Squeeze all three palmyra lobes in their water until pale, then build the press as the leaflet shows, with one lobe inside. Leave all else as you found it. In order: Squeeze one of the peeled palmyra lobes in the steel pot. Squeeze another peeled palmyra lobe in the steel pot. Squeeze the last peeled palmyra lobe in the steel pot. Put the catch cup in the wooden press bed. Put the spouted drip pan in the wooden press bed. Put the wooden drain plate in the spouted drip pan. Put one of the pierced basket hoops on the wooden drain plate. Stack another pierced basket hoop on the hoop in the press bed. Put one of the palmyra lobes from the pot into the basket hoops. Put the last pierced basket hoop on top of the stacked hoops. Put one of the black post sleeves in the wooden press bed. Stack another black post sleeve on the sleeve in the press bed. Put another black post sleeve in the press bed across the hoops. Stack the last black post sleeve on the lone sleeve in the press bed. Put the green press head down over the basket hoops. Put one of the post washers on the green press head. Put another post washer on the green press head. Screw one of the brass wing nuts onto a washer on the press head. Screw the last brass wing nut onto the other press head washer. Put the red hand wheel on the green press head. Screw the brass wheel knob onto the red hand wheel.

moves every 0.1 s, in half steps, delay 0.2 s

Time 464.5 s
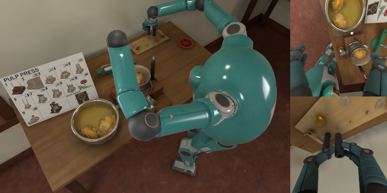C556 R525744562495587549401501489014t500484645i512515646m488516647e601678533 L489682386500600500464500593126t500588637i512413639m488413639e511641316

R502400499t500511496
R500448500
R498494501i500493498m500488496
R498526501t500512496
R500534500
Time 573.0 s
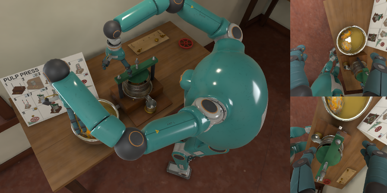C556 R480699419500600500408500540123t500429647i512570648m488569647e544633459 L447678350500600500464500593126t500588637i512413639m488413639e501645303

hold
R499504514t500510500i500491500m500491500
R498508540500502500500t500512500i500488500m500487500
R495516572500504500500t500511500i500489500m500488500
R493522601500506500500t500508499i500489499m500489499e512506562
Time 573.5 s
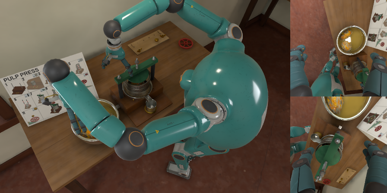C556 R480699423500600500409500541116t500433646i512566647m488566647e544633462 L447678350500600500464500593126t500588637i512413639m488413639e501645303

R491528618500508500500t500506500i500489500m500489500e516510569
R492526622500508500500t500506500i500489500m500488500e516516569
R493530624500508500500t500506500i500488500m500487500e512520562
R491526625500506500500t500507500i500488500m500488500e514522557
R494528623500506500500t500507500i500488500m500488500e514524552
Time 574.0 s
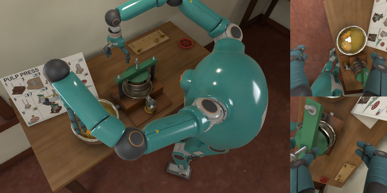C556 R478706453500600499412500547089t500444646i512550647m488549647e548637479 L447678350500600500464500593126t500588637i512413639m488413639e500645303

R501536622502508499500t500508500i500488500m500488500
R507540621503508501500t500509500i500488500m500488500
R517546615501508502500t500509500i500494500m500495500
R531556607500508500500t500509500i500495500m500495500e532524556
R542562598500506500500t500510500i500496500e535518554
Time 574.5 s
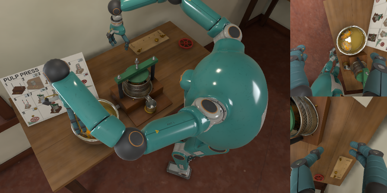C556 R479716485500600499415500552061t500455646i512534647m488533647e553645494 L447678350500600500464500593126t500588637i512413639m488413639e501645303

R550570591502506499500t500511500
R558576585502506499500t500503499i500496499m500496499
R557572580501506502500t500503500i500499500m500499500
R560574581501506502500t500502500i500498500m500498500e545526546
R560572576500506500500t500507499i500496500m500497500e538526538
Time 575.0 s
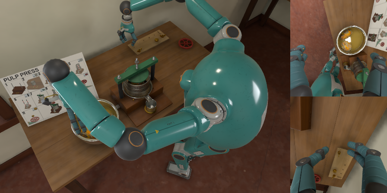C556 R493735509500600500418500557047t500465645i512530646m488529646e564651509 L447678350500600500464500593126t500588637i512413639m488413639e501645303

R553564569500506500500t500501500i500499500m500499500e534524531
R545558555t500501500i500501500m500501500
R531538542502504499500
R519524526i500502500
R509510511
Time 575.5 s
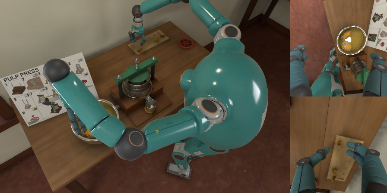C556 R506751526500600500421500561043t500469645i512529646m488529646e572658516 L447678350500600500464500593126t500588637i512413639m488413639e501645303

hold
hold
hold
hold
hold
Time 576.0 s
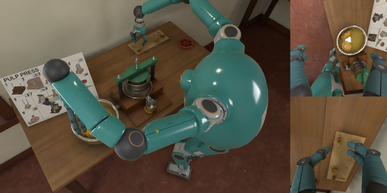C556 R507752527500600500421500561044t500469646i512530647m488529646e572659517 L447678350500600500464500593126t500588637i512413639m488413639e501645303

hold
hold
R499526498499514503500t500501500i500499500m500499500
R499554498499524503500t500505499i500497500m500497500
R502566499500520500500t500501500i500499500m500499500
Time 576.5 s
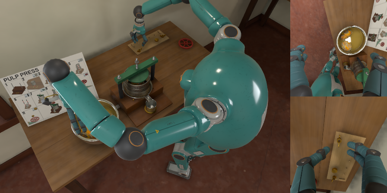C556 R507754527500600500423500564044t500469646i512530647m488529646e572659517 L447678350500600500464500593126t500588637i512413639m488413639e501645303

R500558500t500504499i500497499m500497499
R500546500t500501500i500498500m500498500e485524495
R500536500t500503500
R500518500t500505500i500497500m500497500
R500506500t500499500i500501500m500501500
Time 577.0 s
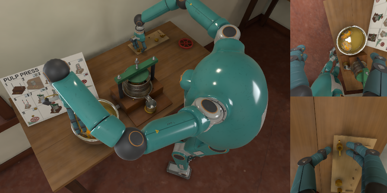C556 R507768527500600500429500571037t500473645i512527646m488526646e568667516 L447678350500600500464500593126t500588637i512413639m488413639e500645303

Rt500499500i500500501m500500501
R500500500
Rt500504500i500496500m500497500
Ri500494500m500494500
Ri500494500
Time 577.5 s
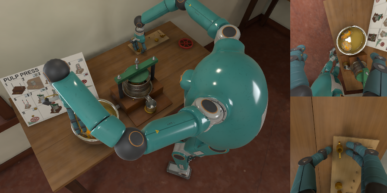C556 R507769527500600500429500571035t500474645i512526647m488526647e568668516 L447678350500600500464500593126t500588637i512413639m488413639e501645303

Rt500504501i500494500m500495500
Rt500504501i500494500m500495500
Rt500504501i500494500m500495500
Rt500505500i500494500m500495500
Rt500506500i500494500m500495500
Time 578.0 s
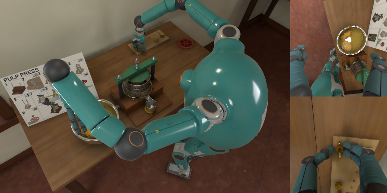C556 R507769527499600500429500571020t500480646i512517647m488518647e568668516 L447678350500600500464500593126t500588637i512413639m488413639e500645303

Rt500506500i500494500m500495500
Rt500506500i500494500m500494500
Rt500501500i500494500m500499500
Rt500504498i500497498m500497498
Rt500509496i500494497m500493497
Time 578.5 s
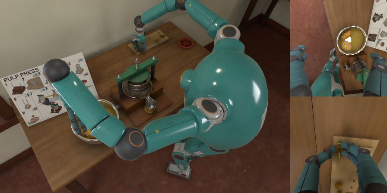C556 R507769527499600500429500571010t500485647i512510648m488514648e568668516 L447678350500600500464500593126t500588637i512413639m488413639e500645303

Rt500515494i500492496m500489496
Rt500513494i500493497m500490496
Rt500512495m500489496
Ri500493497
hold
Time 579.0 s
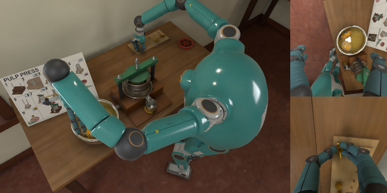C556 R507769527499600500429500571007t500488645i512509646m488514647e568668516 L447678350500600500464500593126t500588637i512413639m488413639e500645303

Rm500488495
R500496500t500512495i500492497
R499474498
R500450496500498500500m500487495
R502440483500486500500
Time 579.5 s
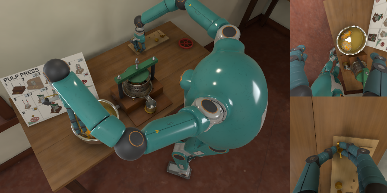C556 R507767527500600500429500571007t500488645i512509646m488514647e569667516 L447678350500600500464500593126t500588637i512413639m488413639e500645303

R504444467500470500500
R506440450499454503500e519450501
R507436436499442503500
R508434429501436502500
R509438428500434500500
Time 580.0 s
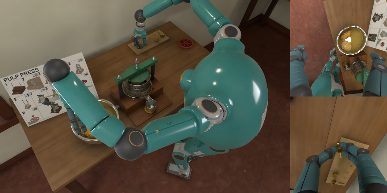C556 R508750517498600499411498545007t500488645i512509646m488514647e574654517 L447678350500600500464500593126t500588637i512413639m488413639e501645303

R508436429498434501500
R508436429498436501500e512464493
R508436429501436502500
R508434426501436502500
R509436428498436501500
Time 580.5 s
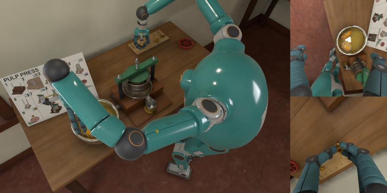C556 R511733497497600498401497486007t500488645i512509646m488514647e578644516 L447678350500600500464500593126t500588637i512413639m488413639e501645303

R508436429499436503500
R508436429499436503500e501468486
R509434428502436503500
R509434428502436503500
R508436429500436504500
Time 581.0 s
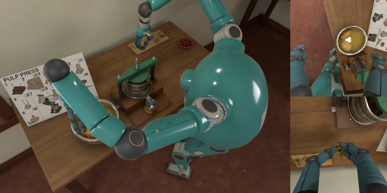C556 R513716478496600497427495432007t500488645i512509646m488514647e579637513 L447678350500600500464500593126t500588637i512413639m488413639e500645303

R508438429499436503500
R508438429501436502500e487476477
R508442433502442503500e486476476
R507450443501450502500e489476476
R506460458499460503500e493484483
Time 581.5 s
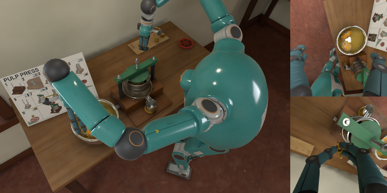C556 R515699459495600496477495403007t500488645i512509646m488514647e577631507 L447678350500600500464500593126t500588637i512413639m488413639e501645303

R504472470499472503500
R503488485500486500500
R500494496
hold
hold
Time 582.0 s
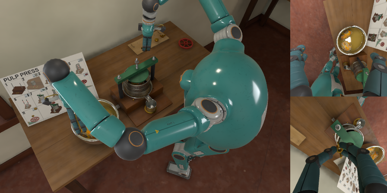C556 R516693452495600495499495400007t500488645i512509646m488514647e575628504 L447678350500600500464500593126t500588637i512413639m488413639e500645303

hold
R520512498502500496500
R539524496506500494500
R546530496506500494500
R543530498506500494500
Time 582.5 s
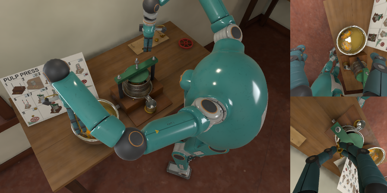C556 R520695452498600497498497400007t500488645i512509646m488514647e576629505 L447678350500600500464500593126t500588637i512413639m488413639e500645303

R528532500
R513532499
R504520500
R502506499
hold
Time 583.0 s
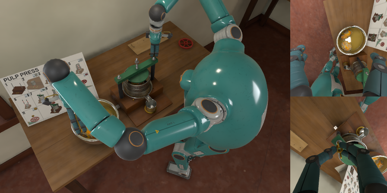C556 R527703452500600499498499400007t500488645i512509646m488514647e576630507 L447678350500600500464500593126t500588637i512413639m488413639e500645303

hold
hold
R498504501e500494496
R500508500
R499510498
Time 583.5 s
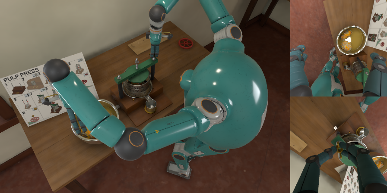C556 R527703452500600499498499400007t500488645i512509646m488514647e576630506 L447678350500600500464500593126t500588637i512413639m488413639e501645303

R500514500
R500498500
hold
hold
Ri500493497m500486494
